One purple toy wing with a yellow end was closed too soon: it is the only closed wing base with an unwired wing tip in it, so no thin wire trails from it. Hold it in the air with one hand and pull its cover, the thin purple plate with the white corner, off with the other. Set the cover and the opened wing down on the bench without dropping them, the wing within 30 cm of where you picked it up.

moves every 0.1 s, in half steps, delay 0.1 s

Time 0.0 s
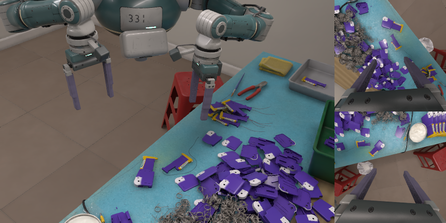C537 R461628433508600498418506443080e412585463 L529639444496600493473506596080e569594487

hold
R500504500 L500504500
R500514500e500514500 L500514500e500514500
R500530500e500530500 L500530500e500530500
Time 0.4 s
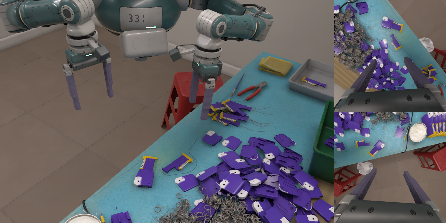C537 R461629433508600498418506443080e412586463 L529640444496600493473506596080e569594487

R500544500e500544500 L501544502e500544500
R500554500e498550501 L500554500e501550502
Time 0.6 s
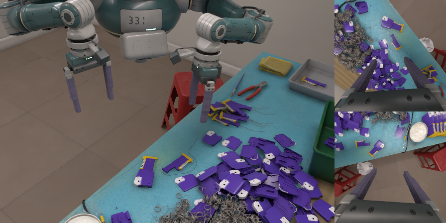C537 R461632433508600498418506443080e412590463 L529643444496600493473506596080e569599487

R500548500e498544501 L500548500e500544500
R500546500e498544501 L500546500e500544500
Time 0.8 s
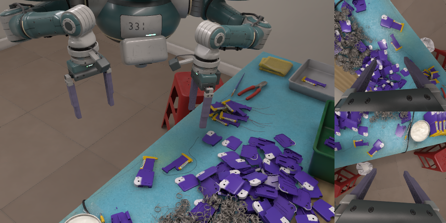C537 R461638433508600498418506443080e411595463 L529649444496600493473505596080e569604487

R500542500e500542500 L500542500e500542500
R500540500e500542500 L500542500e500542500
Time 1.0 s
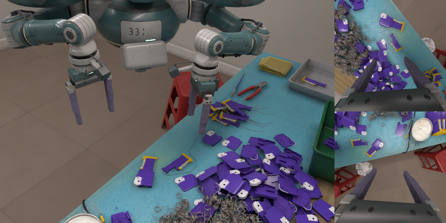C537 R461643433508600498418506443080e411599463 L529655444496600493473506596080e569608487

R500540500e500540500 L500540500e500540500
R500538500e500538500 L500536500e500538500
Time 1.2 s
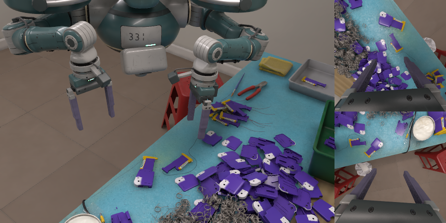C537 R461647433508600498418506443080e411603463 L529659444496600493473506596080e569612487

R500538500e500538500 L500538500e500538500
R500538500e500538500 L500538500e500538500
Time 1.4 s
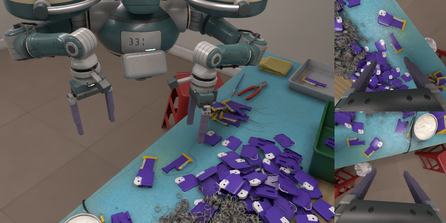C537 R461650433508600498418506443080e411607463 L529661444496600493473506596080e569616487

R500538500e500538500 L500538500e500538500
R500536500e500538500 L500536500e500536500
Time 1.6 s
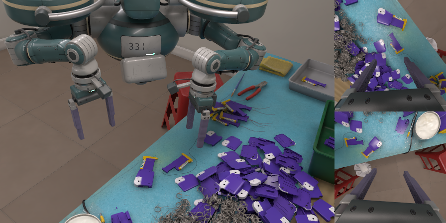C537 R461654433508600498418506443080e411611463 L529665444496600493473506596080e569620487

R500536500e500536500 L500536500e500536500
R500528500e502530499 L500528500e499530498
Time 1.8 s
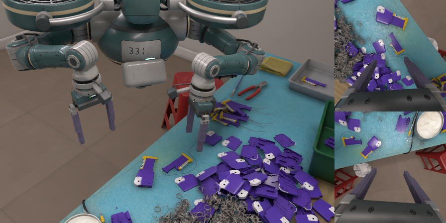C537 R461658433508600498418506443080e411615463 L529669444496600493473506596080e569623487

Re502520499 Le499522498
hold
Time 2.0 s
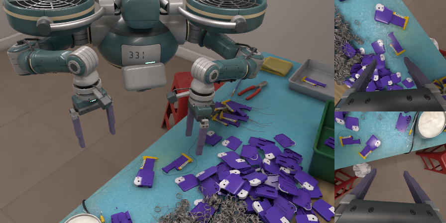C537 R461661433508600498418506443080e412617463 L529672444496600493473506596080e569626487

hold
hold
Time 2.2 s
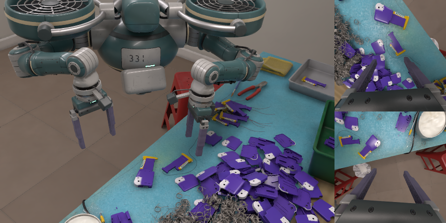C537 R461660433508600498418506443080e412617463 L529672444496600493473506596080e568626487

hold
L500502500
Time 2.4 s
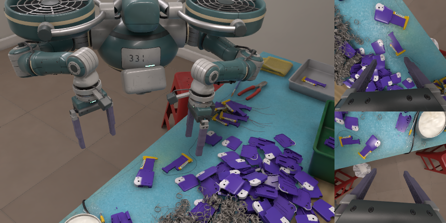C537 R461661433508600498418506443080e412617463 L529672444496600493473506596080e568626487

R503502503499496498488 L497502499
R507502508498490494500 L492500497500502504500
R514502514496482489500 L487500494501504508500
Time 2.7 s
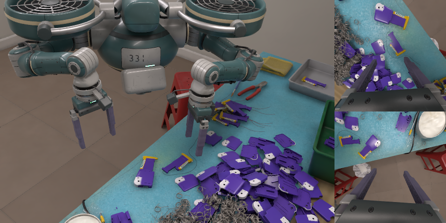C537 R461661433509600498419506442080e411618464 L528672444496600493473506596080e568626487

R520502520496474484500 L484498491502506510500
R524502523495468481500 L476498488501508513500
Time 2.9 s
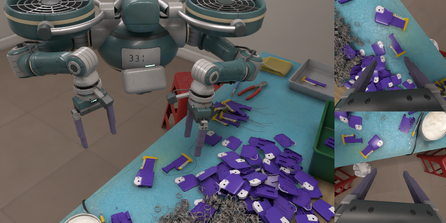C537 R464661436515599497426510434068e409619464 L526672443491599494475504597080e568627486

R525502527494466479500 L471498485502510516500
R525502527494466479500 L469498486503510518500
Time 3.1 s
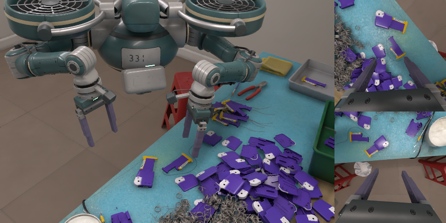C537 R465661437521598497432512427068e407620466 L524671442487599494478503597080e567627485

R525502527495466481500 L468498484501510519500
R525502527495466481500 L468498484501510519500
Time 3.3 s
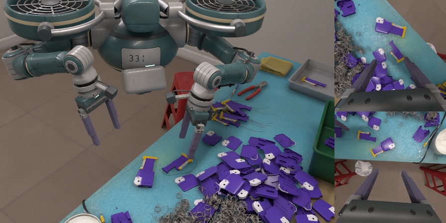C537 R469661441529596498445515418068e405622467 L520671440479598496482500598080e565628485

R525502527494466479500 L468500484501510519500
R526502529494466479500 L466500483501512519500
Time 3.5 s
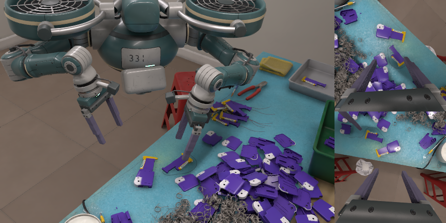C537 R471661443534594500454517413068e403624468 L518671439474597497485499599080e564628484

R526502529494466479500 L466500485501512519500
R526502529494466479500 L466500485503510518500
